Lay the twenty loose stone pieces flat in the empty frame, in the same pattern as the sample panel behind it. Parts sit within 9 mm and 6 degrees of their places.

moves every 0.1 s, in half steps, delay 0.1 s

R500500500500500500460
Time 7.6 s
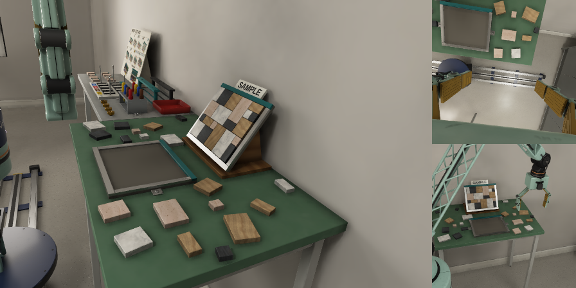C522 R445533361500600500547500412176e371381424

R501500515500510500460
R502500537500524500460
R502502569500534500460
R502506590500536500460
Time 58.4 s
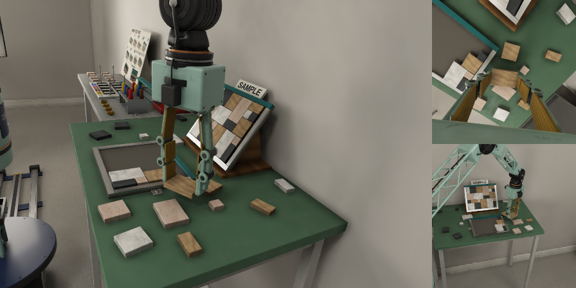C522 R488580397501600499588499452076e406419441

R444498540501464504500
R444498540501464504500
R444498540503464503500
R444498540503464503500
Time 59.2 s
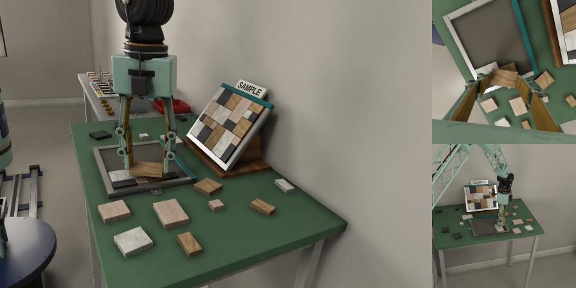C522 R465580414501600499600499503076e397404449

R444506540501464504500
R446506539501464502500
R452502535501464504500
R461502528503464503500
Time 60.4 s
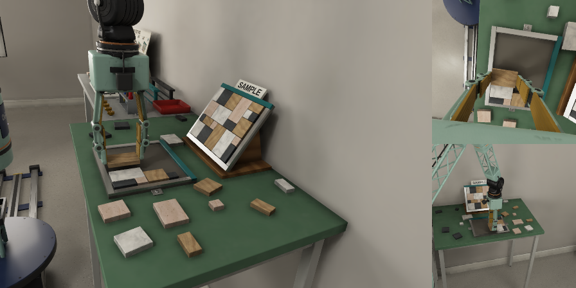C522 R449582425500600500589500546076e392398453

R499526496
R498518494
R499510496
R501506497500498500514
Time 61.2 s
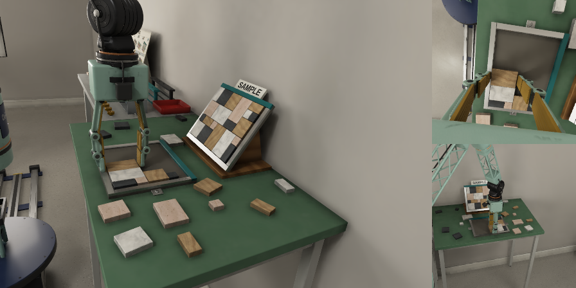C522 R449587424500600500589500547082e395401451

hold
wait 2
R500488500
R499478504500500500479
R492472521
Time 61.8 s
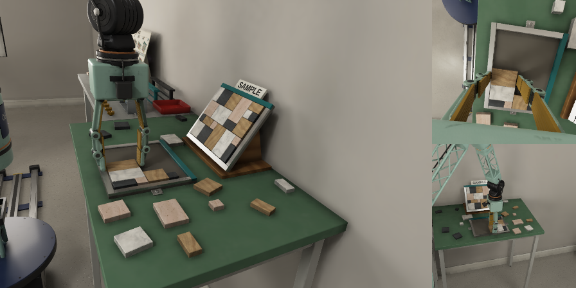C522 R449584424500600500589500546082e393399452

R487476544500502500500
R481482571
R474490588500502500500
R471496598500502500500
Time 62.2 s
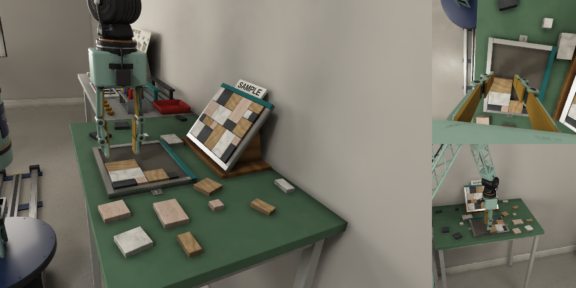C522 R445581437500600499589500545061e391393461

R472498600501504502500
R472500600
R472500600503504501500
R471500598
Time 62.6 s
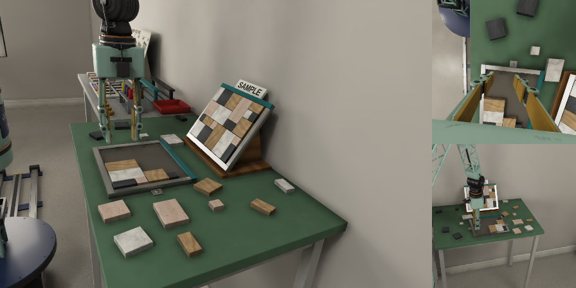C522 R439581458501600498590500543061e390389474

R472500600504502501500
R472500600505502503500
R470500600
R472506600503502503500
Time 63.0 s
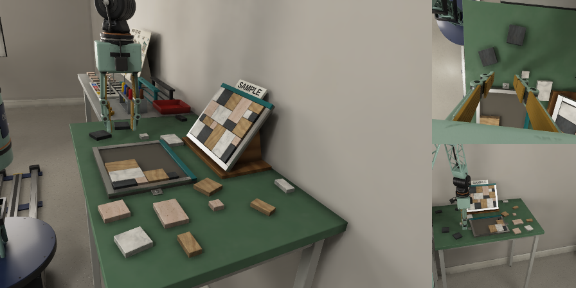C522 R433581479501600499591500541061e390386487

R473510597503504501500
R474512593
R475512584504502501500
R480508568504504501500
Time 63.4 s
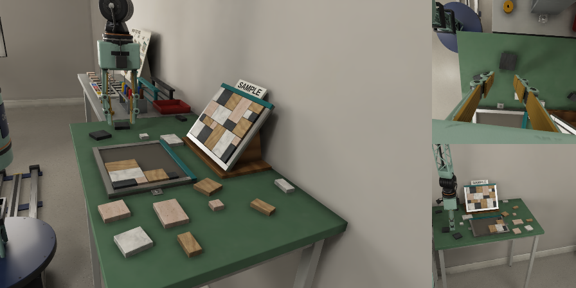C522 R427583498501600498592500540061e390386501

R487504549
R490502528
R496502514
R499500504503502501500
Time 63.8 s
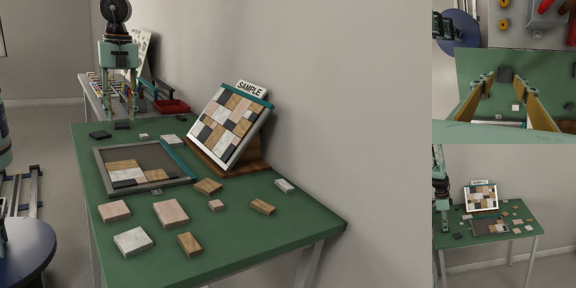C522 R425583505501600499592500538061e391386505

R501500502503502501500
hold
hold
hold
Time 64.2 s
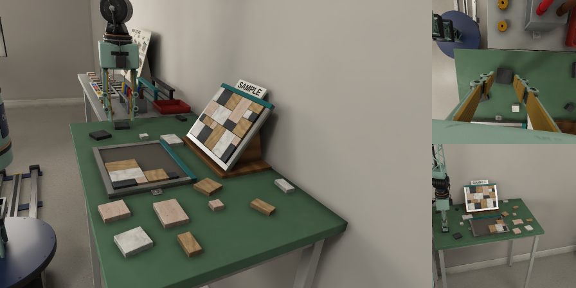C522 R425583505500600500593500537061e391386505

hold
R501510502
R501520502
R503524501
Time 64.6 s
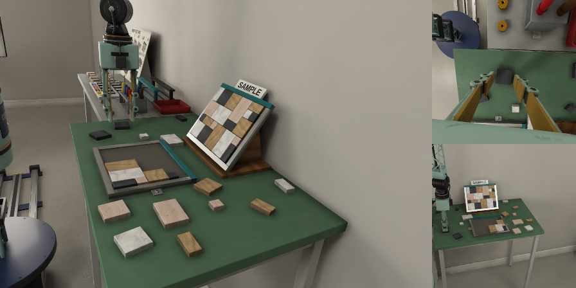C522 R425585506500600500593500537061e392387505

R500520500
R500512500
hold
hold
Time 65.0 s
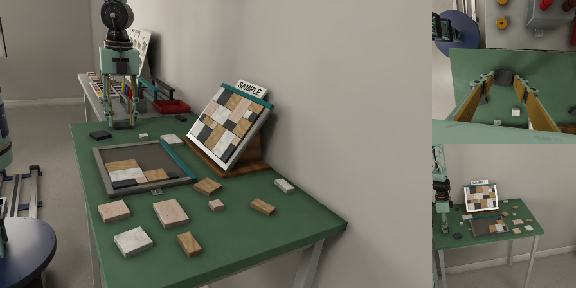C522 R425588506500600500593500537061e395390505

R500500500500500500486
hold
hold
hold
hold
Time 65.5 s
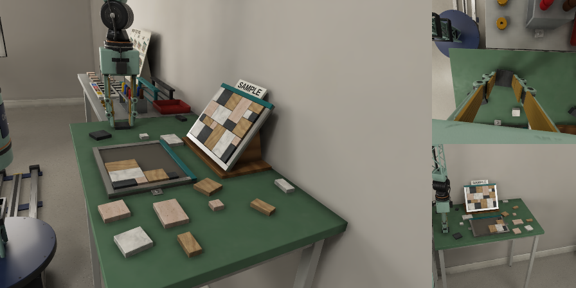C522 R425588506500600500593500537050e395390505

hold
R500500500500500500495
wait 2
R500484500
R501470496
R504460480500498500500
R508466460500496500500
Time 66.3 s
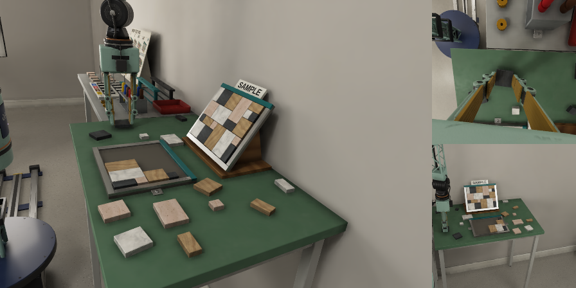C522 R425584505500600500593500537050e391386504

R513474432
R517482412500498500500
R520492401498498501500
R519498399498496501500
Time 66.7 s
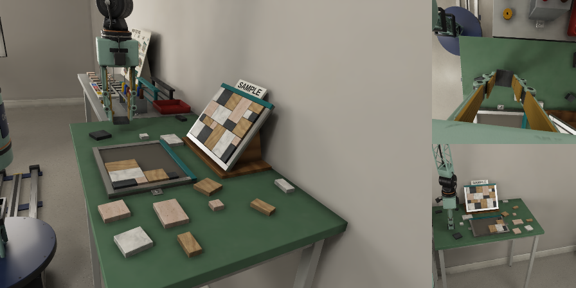C522 R428579490500600501592499540050e388384491

R520500401
R520500401496496499500
R520500401
R521502398496496499500
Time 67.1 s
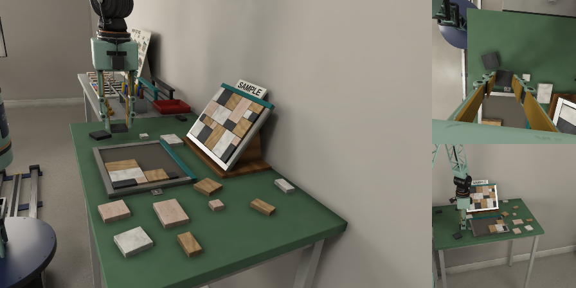C522 R433579470500600502591499542050e388386478

R521504398
R520508401496498499500
R519508405496498499500
R517508412496496499500
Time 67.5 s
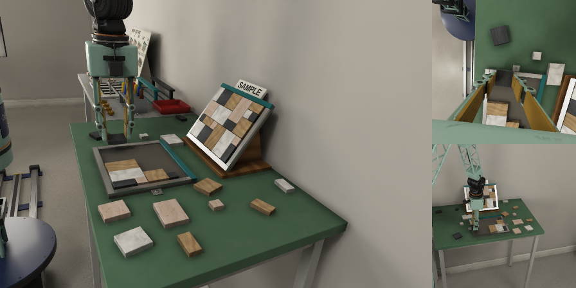C522 R437580449500600502590499544050e388390464

R513506430496496499500
R511504450
R507500470493498498500
R503502484496498499500
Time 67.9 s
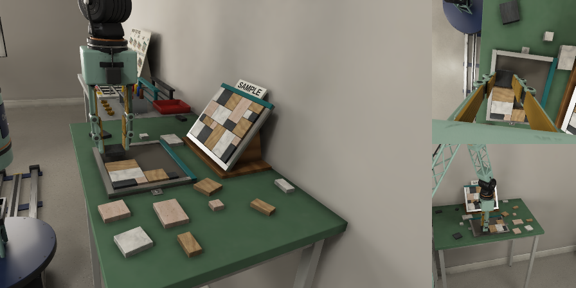C522 R440581436500600502589500546050e389393458

hold
hold
hold
hold
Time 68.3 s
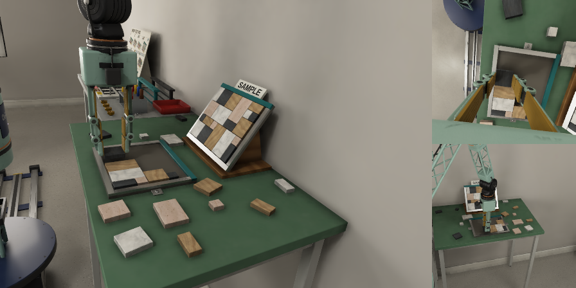C522 R440581435500600500589500547050e389393458

R500510500
R500522500
R499526498
R499520496
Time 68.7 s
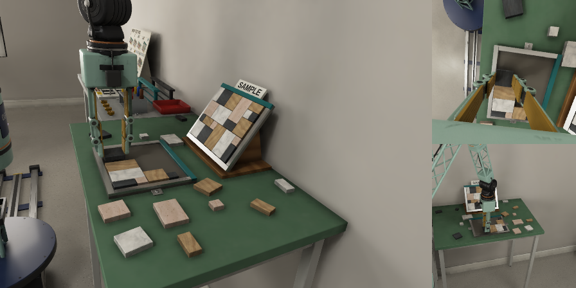C522 R440584435500600500589500546050e391395457

R499510496
R499504498500500500514
R499500498500500500505
hold
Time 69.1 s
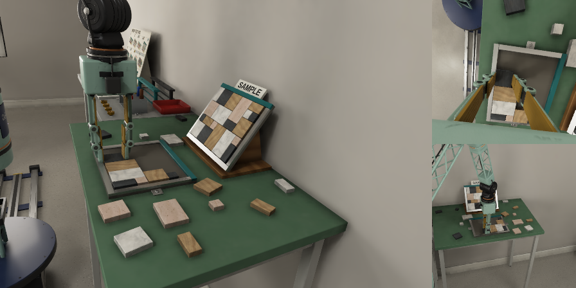C522 R440586434500600500589500547055e392396456

hold
hold
hold
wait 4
R500490500
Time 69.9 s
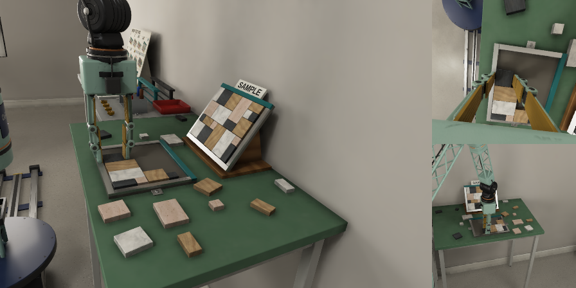C522 R440586434500600500589500547056e392396456

R501478504500500500479
R504472524500498500500
R509478546
R515486571
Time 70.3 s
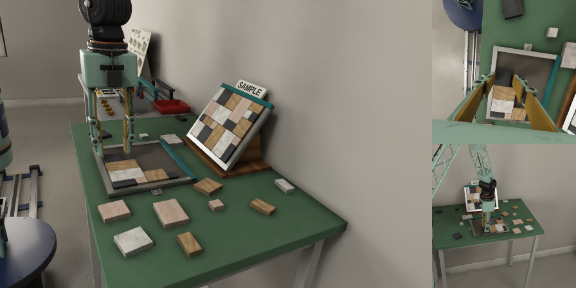C522 R441582438500600500588500547045e390393460

R518492587500498500500
R521496596
R521500596
R519504597503498501500
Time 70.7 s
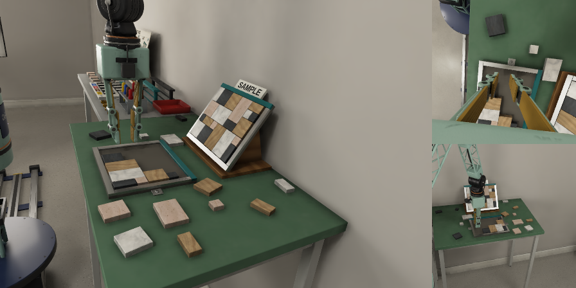C522 R445581457500600499588501548035e393391473

R519508597
R518512593
R517514585504498499500
R514510567
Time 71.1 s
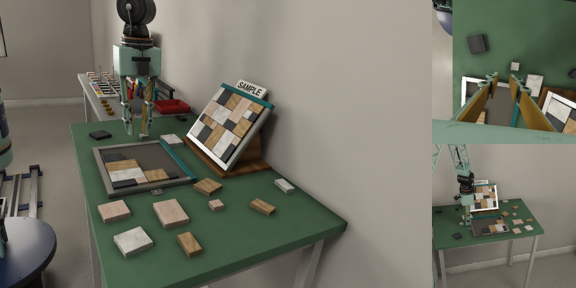C522 R448583476500600499587501549035e397392486

R510506549504498499500
R506502530
R502502514
R499500504
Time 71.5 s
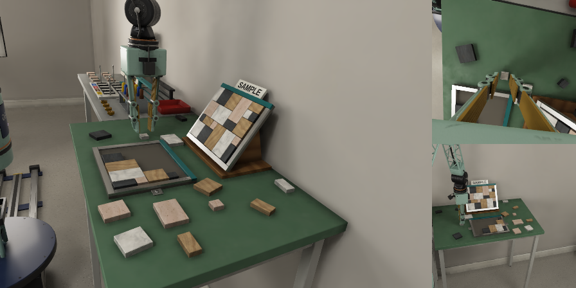C522 R450583484500600499587501550035e398393491

hold
hold
hold
hold
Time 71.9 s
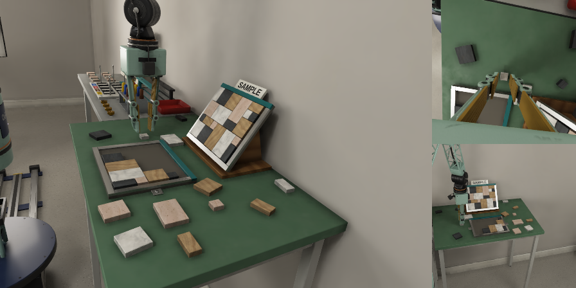C522 R450583484500600500587500550035e398393490

R500510500500498500500
R500522500
R503526501
R500520500
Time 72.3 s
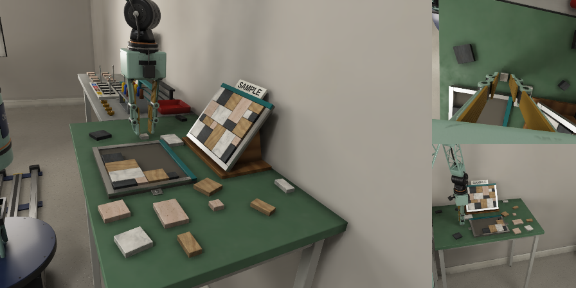C522 R450587484500600500586500551035e401395490

R500510500
R500506500
hold
R500500500500500500486
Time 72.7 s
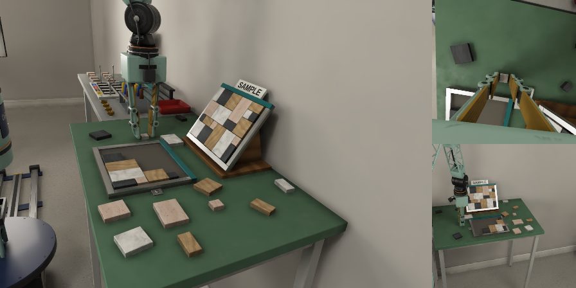C522 R450589484500600500586500551035e402396490

hold
hold
hold
hold
hold
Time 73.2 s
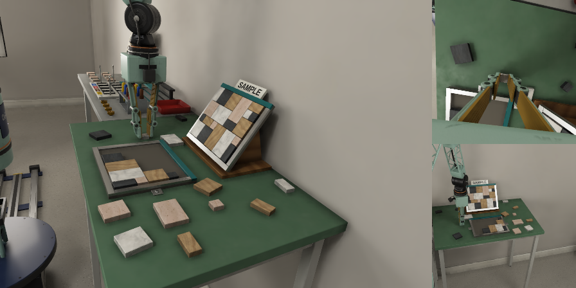C522 R450588484500600500586500551024e402396490

R500500500500500500495
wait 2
R500486500
R501470497
R507460483
R517464463500502500500
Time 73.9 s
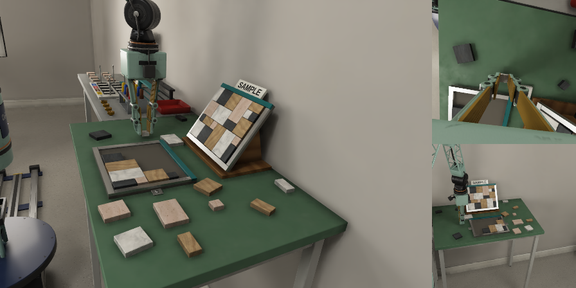C522 R450583483501600500586500551024e398393490

R529476440
R536484425
R540492417
R539498415498502501500
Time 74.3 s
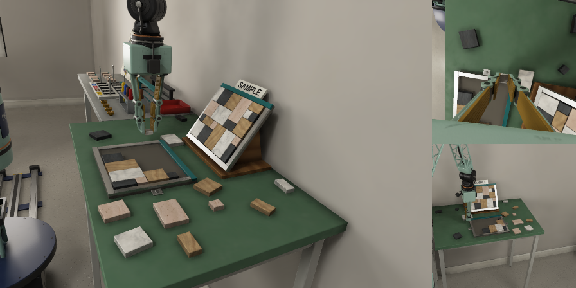C522 R457579469499600501587500550024e398394480

R539500415
R539502415
R540500417497502497500
R540502417
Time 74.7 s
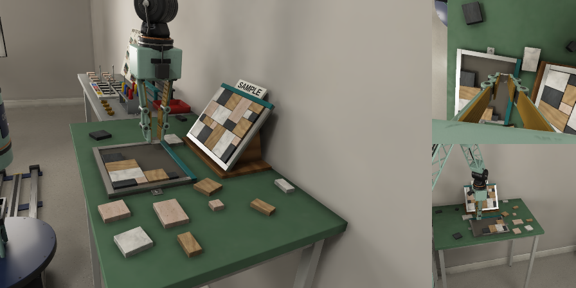C522 R466579451499600501587500549024e400399470

R539504415
R539508415
R540510417497502499500
R538508422
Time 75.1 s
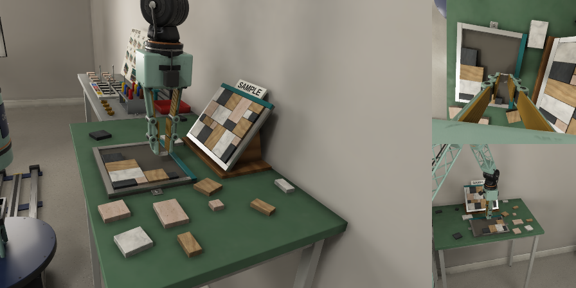C522 R474581434499600502588500548024e404406460

R530506437
R523504455497502497500
R513502475
R508500487
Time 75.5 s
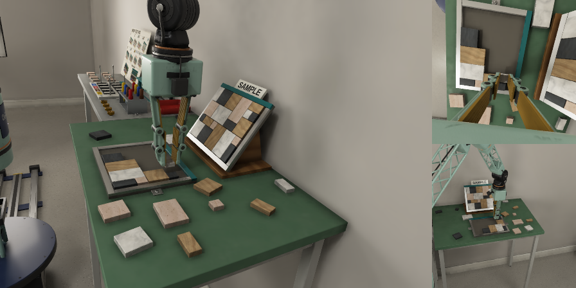C522 R479582424499600501588500547024e406411454

hold
hold
hold
R500508500
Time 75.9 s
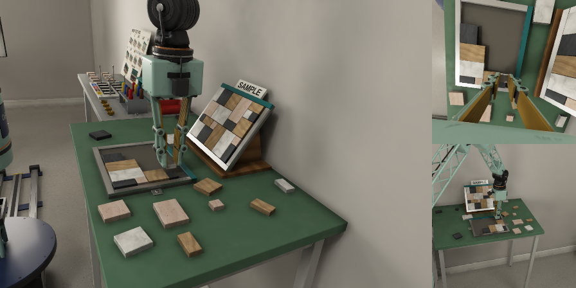C522 R479582423500600500588500547024e405410454

R500516500
R499518498
R497514497
R499508496
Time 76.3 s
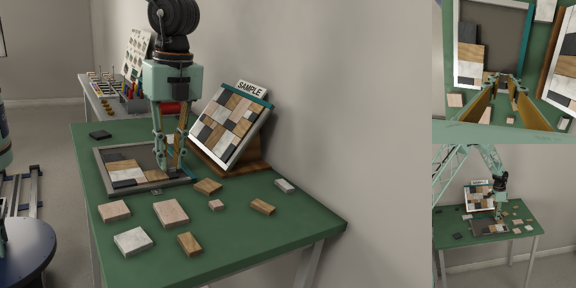C522 R479584423500600500588500547024e407412453

R499504498500500500515
R499500498498500501510
hold
hold
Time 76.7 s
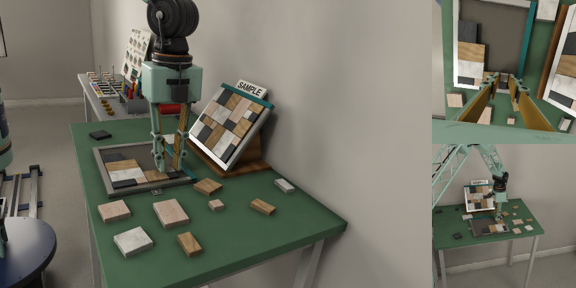C522 R479585422500600500588500547035e407412453

hold
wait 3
R501488502
R504478499500502500526
R522476489500516500500
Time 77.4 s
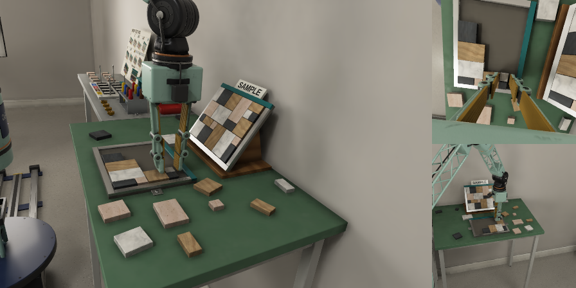C522 R479584422500600500588500547035e406411454

R541486478500532500500
R561494469502538499500
R570496464500540500500
R578500462500540500500
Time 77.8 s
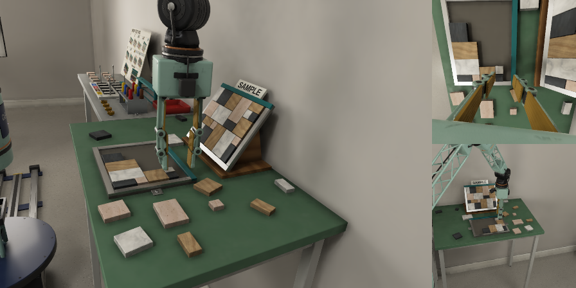C522 R488580418500600500596500527061e410417451

R579502464499540498500
R577502460499540496500
R575500460499540496500
R576504462499538496500
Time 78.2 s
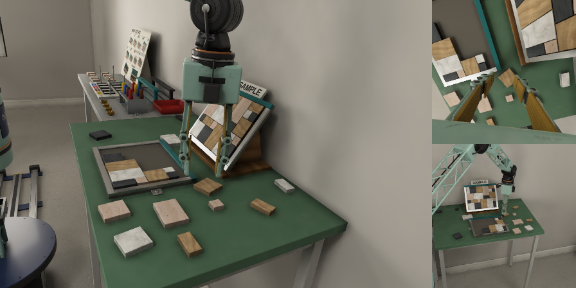C522 R504580410499600501600501498061e418430447

R578504462497538497500
R577508460497540497500
R577512460497540497500
R575514460499540496500
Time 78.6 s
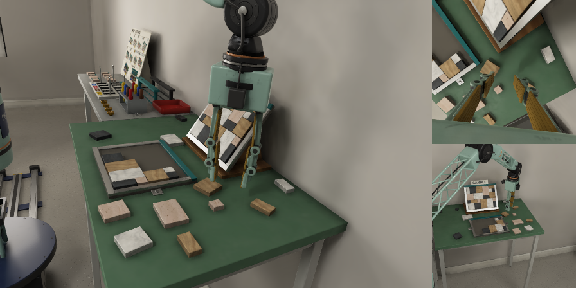C522 R520581402498600501595502469061e426447444

R576512462498540494500
R563510469496540495500
R547508476497538497500
R529504486499530496500
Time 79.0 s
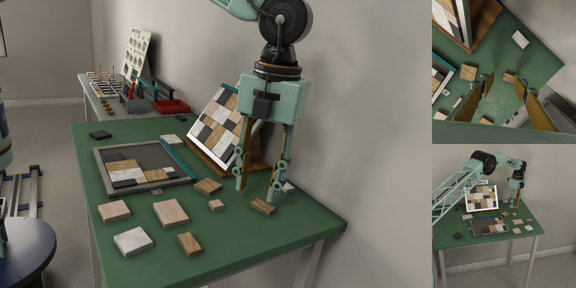C522 R534583395498600501582502444061e432467441

R516504491499520496500
hold
R504500499
R502500499499500498500
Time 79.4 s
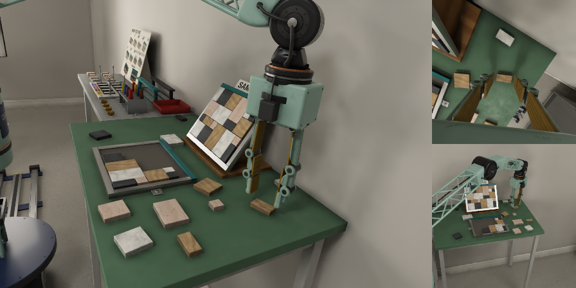C522 R537583394499600500575501434061e433469440

hold
hold
R499510498
R499520498
